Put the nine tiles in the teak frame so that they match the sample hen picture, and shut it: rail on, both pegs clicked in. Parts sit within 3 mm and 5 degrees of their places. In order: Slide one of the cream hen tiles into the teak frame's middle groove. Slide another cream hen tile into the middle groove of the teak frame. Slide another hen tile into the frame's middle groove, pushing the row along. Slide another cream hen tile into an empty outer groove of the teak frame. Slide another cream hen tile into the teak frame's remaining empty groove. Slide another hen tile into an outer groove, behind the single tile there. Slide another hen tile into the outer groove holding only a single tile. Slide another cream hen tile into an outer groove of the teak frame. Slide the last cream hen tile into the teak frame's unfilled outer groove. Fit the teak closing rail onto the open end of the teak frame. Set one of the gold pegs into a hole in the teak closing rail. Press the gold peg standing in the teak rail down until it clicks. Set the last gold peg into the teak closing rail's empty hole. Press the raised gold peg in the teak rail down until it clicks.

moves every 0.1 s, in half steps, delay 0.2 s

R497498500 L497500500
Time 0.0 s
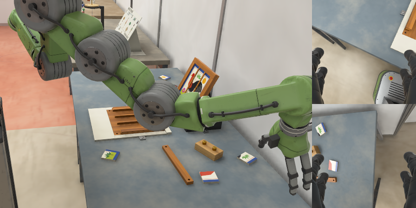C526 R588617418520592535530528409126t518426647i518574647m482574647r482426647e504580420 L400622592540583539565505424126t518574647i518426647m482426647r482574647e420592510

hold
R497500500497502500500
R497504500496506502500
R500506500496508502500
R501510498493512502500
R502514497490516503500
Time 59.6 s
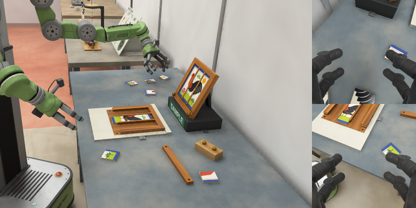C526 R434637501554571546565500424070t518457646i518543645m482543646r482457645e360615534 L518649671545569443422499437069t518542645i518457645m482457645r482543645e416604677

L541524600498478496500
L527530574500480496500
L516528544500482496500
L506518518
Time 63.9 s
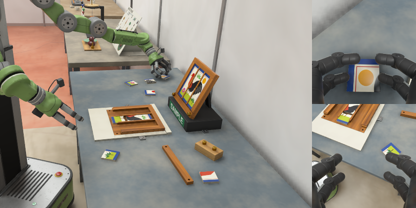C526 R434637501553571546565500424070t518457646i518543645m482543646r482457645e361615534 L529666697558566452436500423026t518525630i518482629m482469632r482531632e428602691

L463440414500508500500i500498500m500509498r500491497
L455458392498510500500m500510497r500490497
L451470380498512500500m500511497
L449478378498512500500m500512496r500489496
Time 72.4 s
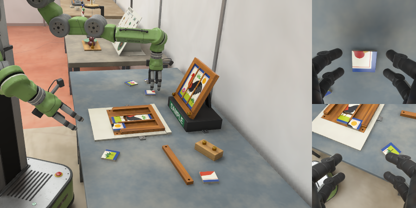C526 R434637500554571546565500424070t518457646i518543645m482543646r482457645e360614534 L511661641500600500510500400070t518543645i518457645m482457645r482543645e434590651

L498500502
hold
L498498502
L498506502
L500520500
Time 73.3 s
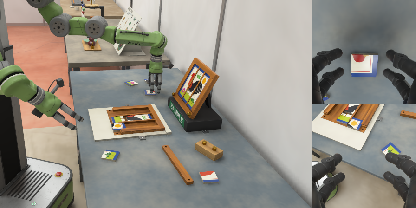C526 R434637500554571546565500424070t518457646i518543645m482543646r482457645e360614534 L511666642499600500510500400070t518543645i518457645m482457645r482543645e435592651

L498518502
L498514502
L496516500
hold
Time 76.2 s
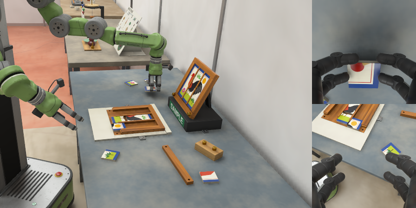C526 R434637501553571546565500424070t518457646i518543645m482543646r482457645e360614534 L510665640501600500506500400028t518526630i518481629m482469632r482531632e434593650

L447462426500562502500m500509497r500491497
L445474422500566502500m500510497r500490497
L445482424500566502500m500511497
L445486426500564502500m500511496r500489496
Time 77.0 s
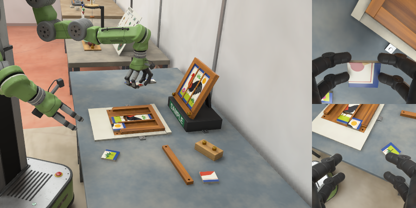C526 R434637500553571546565500424070t518457646i518543645m482543646r482457645e360614534 L489651611501600500428501431037t518527631i518474631m482469632r482531632e418593640

L445500436500564502500m500515494
L445502440500564502500m500516493r500484494
L446504444498564502500m500517493r500483493
L448506446498562502500m500517492
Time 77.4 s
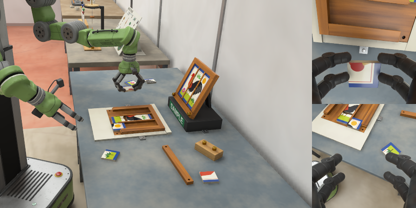C526 R434637500554571546565500424070t518457646i518543645m482543646r482457645e360614534 L478651597501600501404501473037t518527631i518474631m482469632r482531632e411595635

L450508448500562500500m500518492r500482492
L450510452500564500500m500519491r500481491
L452514456500564502500r500480491
L456514458498562502500m500520490r500479490
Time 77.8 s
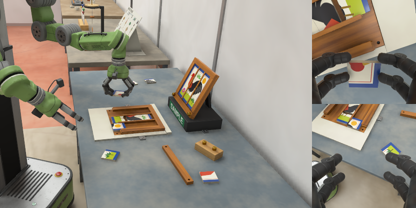C526 R434637500554571546565500424070t518457646i518543645m482543646r482457645e360614534 L467653585501600500402501520037t518527631i518474631m482469632r482531632e405598631

L458518462498562500500m500521490
L460522466500564500500m500521489r500478489
L464524470500564500500m500522489r500477489
L468526476500564502500m500523488r500476488
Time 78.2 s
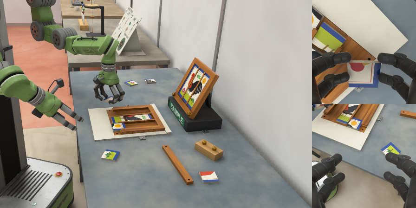C526 R434637500554571546565500424070t518457646i518543645m482543646r482457645e360614534 L457657575500600500422500563037t518527631i518474631m482469632r482531632e401602628

L474532484500562502500
L480540490498558500500m500524487r500475487
L486542498498544500500m500525487
L492536502498524500500m500525486r500474486
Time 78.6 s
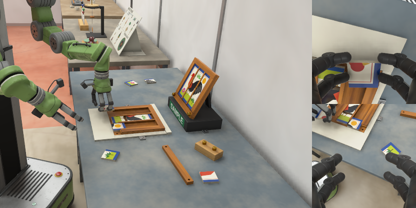C526 R434637500554571546565500424070t518457646i518543645m482543646r482457645e360614534 L451663570500600501459499591037t518527631i518474631m482469632r482531632e399606626

L498524502m500526486r500473486
Lr500473485
Lm500527485r500472485
Lm500528484r500471484
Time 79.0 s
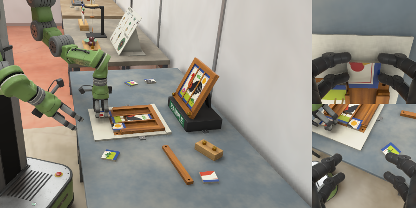C526 R434637500554571546565500424070t518457646i518543645m482543646r482457645e360614534 L450670570500600500474500597037t518527631i518474631m482469632r482531632e397611627

hold
L502502504m500529484
L512502506500498500500r500470484
L520502508m500530483r500469483
L522502508
L524502510m500531483
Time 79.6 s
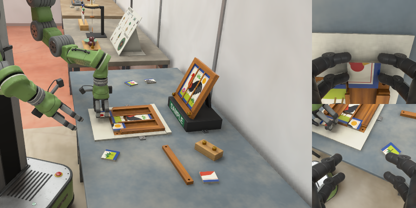C526 R434637500554571546565500424070t518457646i518543645m482543646r482457645e360614534 L451670570500600500474500597037t518527631i518474631m482469632r482531632e398611626

L524502510r500468483
L520502510m500532482r500468482
hold
hold
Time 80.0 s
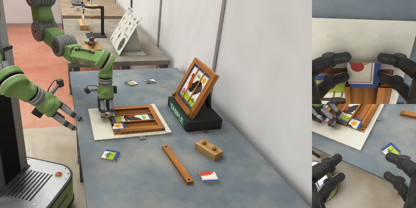C526 R434637500554571546565500424070t518457646i518543645m482543646r482457645e360614534 L456670571500600500474500596037t518527631i518474631m482469632r482531632e401610626

hold
L500498504t500507503i500491504m500527490r500473490
L500496504t500511508i500486511m500527498r500473498
L500492504t500513513i500486513m500522508r500478508
L498492504i500491509m500519508r500481508
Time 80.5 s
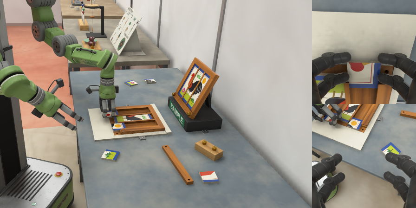C526 R434637500554571546565500424070t518457646i518543645m482543646r482457645e360614534 L458670572500600500474500596041t518528632i518472632m482469632r482531632e402610626

L498498504m500515506r500484506
L498504504t500502502m500512503r500488503
L498506504t500502501m500508502r500491502
L498506504t500501500m500504500r500494500
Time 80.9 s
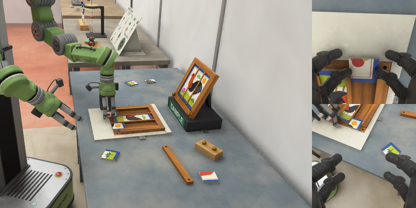C526 R434637500554571546565500424070t518457646i518543645m482543646r482457645e360614534 L458666572501600499474501596068t518541645i518457645m482472646r482529645e402608625

L498506504m500501499r500497499
L498502504m500498499r500500499
L500482506500498502500m500495499r500504499
L502458512500494502500m500492499r500507499
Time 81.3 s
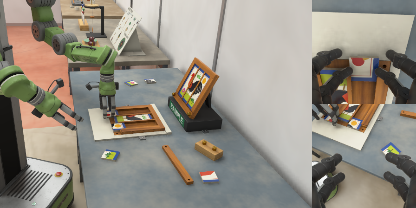C526 R434637500554571546565500424070t518457646i518543645m482543646r482457645e361614534 L458666572501600500474500596070t518543645i518457645m482473648r482528648e402608625

L516442538500474500500m500489498r500512499
L529444566500454500500m500490499r500511499
L539456586500442500500m500492499r500508499
L545470592500438500500
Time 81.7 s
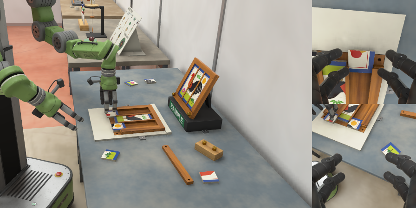C526 R434637500554571546565500424070t518457646i518543645m482543646r482457645e360614534 L459659575500600500466500594070t518542645i518457645m482465646r482534646e402605627

L545482592500436502500
L545486590500436500500r500501500
L545488590502436500500
L545490590502436500500e522490528
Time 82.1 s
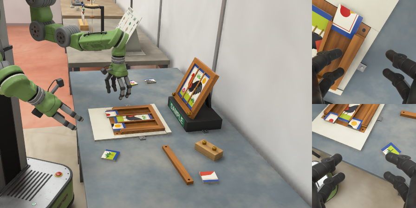C526 R434637500554571546565500424070t518457646i518543645m482543646r482457645e360614534 L469652593500600499428501569070t518542645i518457645m482457645r482542645e404600635

L545492590502436500500e524494528
L545496590502436500500
L545498588500436498500
L543498588500436498500
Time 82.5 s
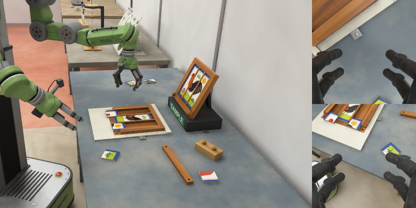C526 R434637500554571546565500424070t518457646i518543645m482543646r482457645e360614534 L479650612500600500404500528070t518542645i518457645m482457645r482542646e408598642

L543500588500436500500
L543500588502438500500
L541502586502438498500
L539504584502436498500
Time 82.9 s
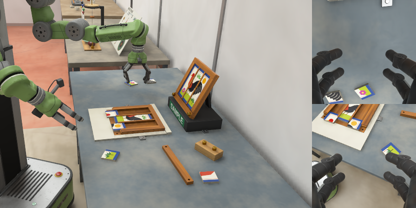C526 R434637500554571546565500424070t518457646i518543645m482543646r482457645e360614534 L488650631499600499402499480070t518542645i518457645m482457645r482542646e414595648

L537504584500436498500
L537504584500438498500
L535508580502438498500
L533510578502436498500
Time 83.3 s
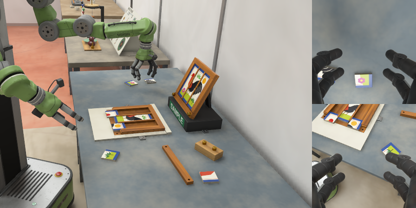C526 R434637500554571546565500424070t518457646i518543645m482543646r482457645e360614534 L497651649499600500422499437070t518542645i518457645m482457645r482542646e421592655

L531510574502436498500
L527510572502438498500
L525514566500438498500
L521518560500436498500
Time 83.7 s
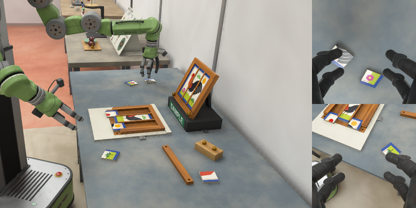C526 R434637500554571546565500424070t518457646i518543645m482543646r482457645e360614534 L505653666499600500460500408070t518542645i518457645m482457645r482542646e428588662

L516520552502436498500
L512522544502438498500
L506520530502450498500
L502516516500464498500
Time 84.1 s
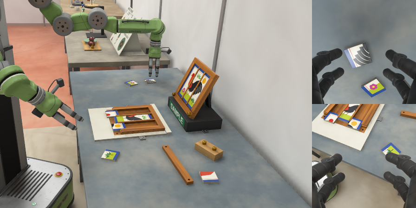C526 R434637501554571546565500424070t518457646i518543645m482543646r482457645e360614534 L510657680499600500507500400070t518542645i518457645m482457645r482542646e434585668

L498508508500480498500
hold
hold
L498498498
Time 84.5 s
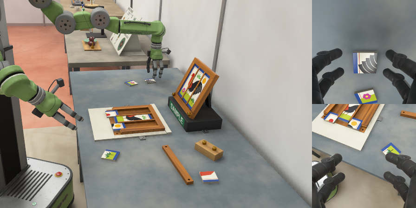C526 R434637501554571546565500424070t518457646i518543645m482543646r482457645e360614534 L511661684500600500534500406070t518542645i518457645m482457645r482542646e436585671

L498502498
Re502498498 L498514498500498500500e502522498
L496526496
L496534496
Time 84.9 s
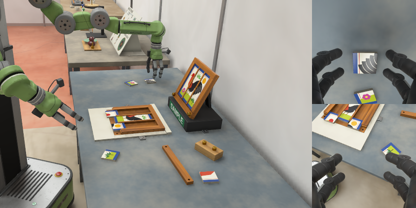C526 R434637501554571546565500424070t518457646i518543645m482543646r482457645e360614534 L511661684500600500535500406070t518542645i518457645m482457645r482542646e436585671

L498532496
L496528498
L496520500
L496516500
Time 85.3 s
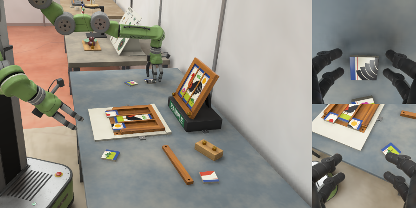C526 R434637501554571546565500424070t518457646i518543645m482543646r482457645e360614534 L511668683500600500536500407070t518542645i518457645m482457645r482542646e436590670

L498516500
hold
hold
Lm500501501
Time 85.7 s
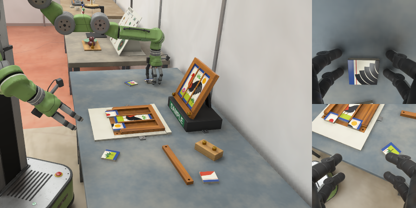C526 R434637500554571546565500424070t518457646i518543645m482543646r482457645e360614534 L511670683500600500536500407070t518542645i518456645m482456645r482542645e437591670

L496516502i500501501r500501501
Lr500502501
Lt500498496i500504496m500504496r500498496
Lt500494492i500509489m500509489r500492489
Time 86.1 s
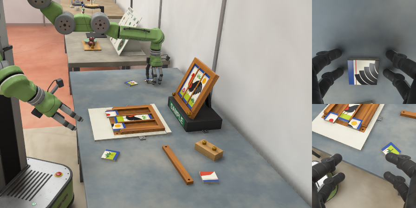C526 R434637500554571546565500424070t518457646i518543645m482543646r482457645e360614534 L511670683500600500536500407070t518542645i518456645m482456645r482542645e437591670

Lt500489487i500513487m500513487r500487487
Lt500489489i500512490m500512490r500488490
Lt500492494i500503495m500501497r500501500
Li500502498m500498502
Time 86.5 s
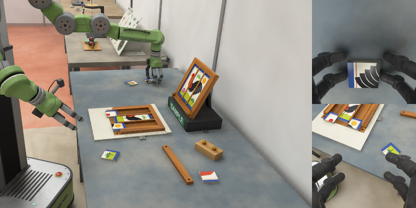C526 R434637501553571546565500424070t518457646i518543645m482543646r482457645e360614534 L511673683500600500536500407049t518533634i518468634m482467634r482533634e437592670

Lt500498500i500503500m500497503
Lt500501504i500504499m500503499r500496498
Lt500504506i500508498m500511494r500489494
Lt500503504i500507498m500511494r500489494
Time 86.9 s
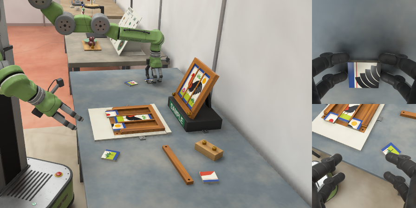C526 R434637501554571546565500424070t518457646i518543645m482543646r482457645e360614534 L511672683500600500536500407039t518528631i518472631m482465635r482535635e436592670

Lt500499497i500508499m500511497r500489496
Lt500497494m500511497
Lt500497494i500504499r500489496
Lt500498497i500503499m500512496r500488496
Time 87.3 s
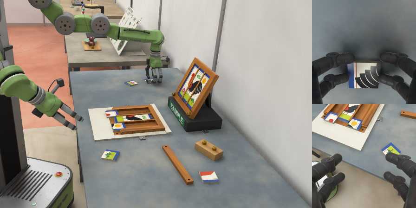C526 R434637501554571546565500424070t518457646i518543645m482543646r482457645e360614534 L511672683500600500536500407033t518529634i518481629m482469631r482531631e436592670

L498496500t500498499i500503499m500513496r500487496
L498480500i500503499m500514495r500486495e498500498
L496458496500502500500t500498500i500503499m500515495r500485495e492504496
L488438482500516500500i500503498m500516494r500484494e482510488
L480430464500534500500t500501501i500488503m500505499r500495499
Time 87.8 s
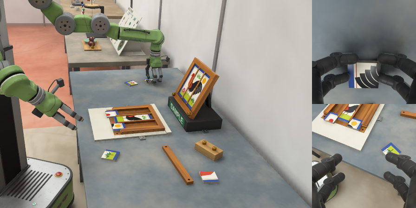C526 R434637501554571546565500424070t518457646i518543645m482543646r482457645e360614534 L511671683500600500536500407025t518526629i518485628m482469631r482532632e436592670

L472440448500550500500r500494499
L463456436500562502500t500501501m500506498r500493498
L459470432500568502500m500507498r500492498
L461478430500568502500m500508498r500491498
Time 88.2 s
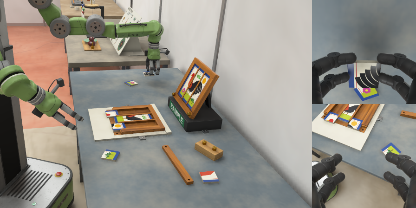C526 R434637501554571546565500424070t518457646i518543645m482543646r482457645e360614534 L507658677501600500515500401032t518526630i518478629m482469632r482531632e430594666

L459484432500568502500m500509497r500490497
L459486434500568502500m500510497r500489497
L457488436498568502500m500511496r500489496
L455490436498568502500m500512496r500488496e472516476
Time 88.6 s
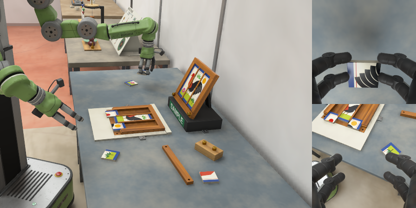C526 R434637500553571546565500424070t518457646i518543645m482543646r482457645e360614534 L499653662501600501466501406036t518526631i518474630m482469632r482531632e421597660

L455492438500568502500r500487496e472518476
Re502500498 L455492440500568502500m500513495r500486495e472516478
Re502496500 L455492440500568502500m500514495e474512480
Re500496500 L455494442500568502500m500515494r500485494e474512482
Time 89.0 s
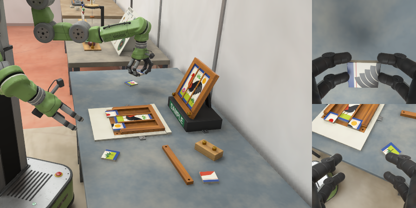C526 R434637500553571546565500424070t518457646i518543645m482543646r482457645e360614534 L490651649501600501425501434036t518526631i518474630m482469632r482531632e413601655

L456496444498568502500m500516494r500484494
L456498446498568502500m500517494r500483493
L456498450500568502500m500517493
L456498452500568502500m500518493r500482492
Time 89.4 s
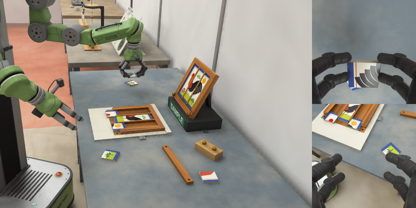C526 R434637500554571546565500424070t518457646i518543645m482543646r482457645e360613534 L481649636501600500402501479036t518526631i518474630m482469632r482531632e406604651

L458498454500566502500m500519492r500481492
L458500456500566502500m500520492r500480491
L460500460500566502500m500520491
L462500462500566502500m500521491r500479490
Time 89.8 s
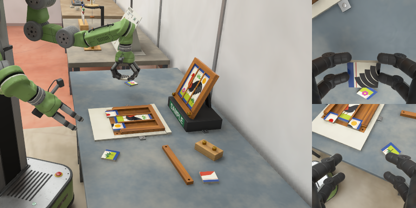C526 R434637500554571546565500424070t518457646i518543645m482543646r482457645e360613534 L473649627501600500403501523036t518526631i518474630m482469632r482531632e400606648

L464502464498566502500m500522490r500478490
L464502466498566502500m500523490r500478489
L466502468500566500500m500523489r500477489
L468504470500566500500m500524489r500476488
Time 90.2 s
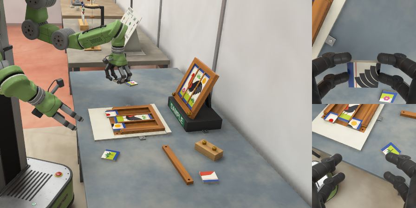C526 R434637500554571546565500424070t518457646i518543645m482543646r482457645e360613534 L464649617500600500430500571036t518526631i518474630m482469632r482531632e395608646

L470504472500566502500m500525488
L472504474500566502500r500475487e488500496
L476506478500566500500m500526487
L478506480498566500500m500527487r500474486
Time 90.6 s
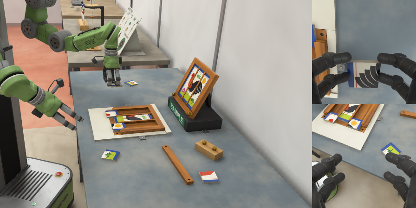C526 R434637500554571546565500424070t518457646i518543645m482543646r482457645e360613534 L457650610500600500472500596036t518526631i518474630m482469632r482531632e392611645

L480508482498566500500m500527486r500473486e496506496
L484508486500566500500m500528486r500473485e496500498
L488510490500566500500m500529485r500472485e496500498
L492510494500564500500r500472484e500502498
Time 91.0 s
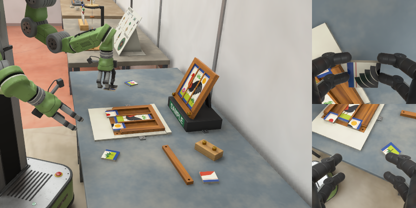C526 R434637500554571546565500424070t518457646i518543645m482543646r482457645e360613534 L452652605500600500522500598036t518526631i518474630m482469632r482531632e390612644

L496510496500554500500m500530484r500471484e500502498
L498506500500542500500m500530483r500470483
L498504502500522500500m500531483
Lm500532482
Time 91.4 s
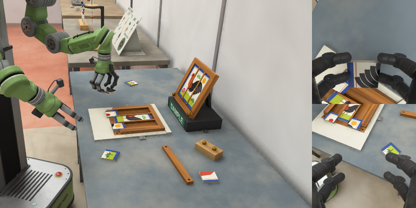C526 R434637500554571546565500424070t518457646i518543645m482543646r482457645e360613534 L451654603500600500563500578036t518526631i518474630m482469632r482531632e389612644

L498498502498500500500r500469482
hold
L500498502500500500500r500468482
hold
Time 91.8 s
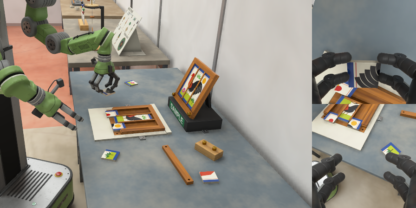C526 R434637500554571546565500424070t518457646i518543645m482543646r482457645e360613534 L451655603499600500570500571036t518526631i518474630m482469632r482531632e389613644

hold
hold
hold
B500499501
B500496504
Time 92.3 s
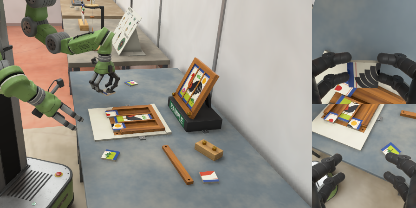C526 R434637500554571546565500424070t518457646i518543645m482543646r482457645e360613534 L451655603499600500570500571036t518526631i518474630m482469632r482531632e389613644

B500490508
B500485511
B500480515
B501475520
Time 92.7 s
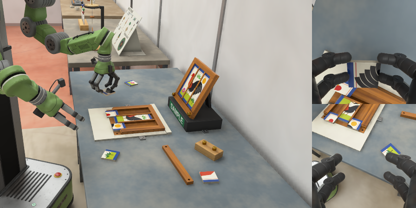C526 R435637500553571547566500425070t518457646i518543645m482543646r482457645e361613533 L450655603499600500569501572036t518526631i518474630m482469632r482531632e388613643

B501470524
L498500500 B501466527
B501461530
B502457534
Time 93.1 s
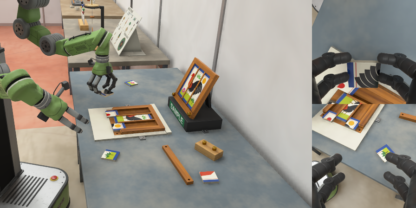C526 R440637495550571550571500429070t518457646i518543645m482543646r482457645e363613524 L448655598499600500565500576036t518526631i518474630m482469632r482531632e384613636

B502453537
B502450540
B502446542
B503444544
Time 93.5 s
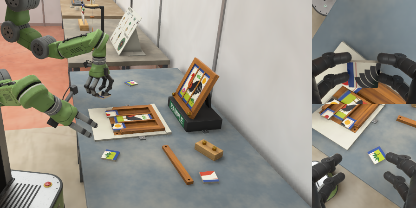C526 R448637488544571555578500437070t518457646i518543645m482543646r482457645e368613510 L446655592499600500556500583036t518526631i518474630m482469632r482531632e378613623

B503441546
B503439548
B503437550
B504435551
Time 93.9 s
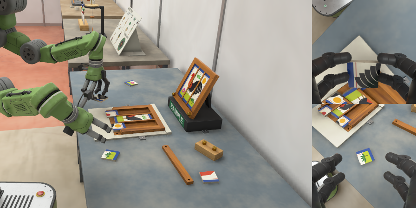C526 R460637480536571560585500448070t518457646i518543645m482543646r482457645e378613491 L443655582499600500545500589036t518526631i518474630m482469632r482531632e373613604

B504434552
B503434552
B503434553
B504434553
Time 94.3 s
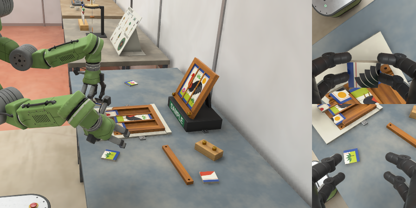C526 R474637473527571565592500462070t518457646i518543645m482543646r482457645e391613472 L442655571499600500530500595036t518526631i518474630m482469632r482531632e369613583

B504434552
B503435551
B503436550
B503438549
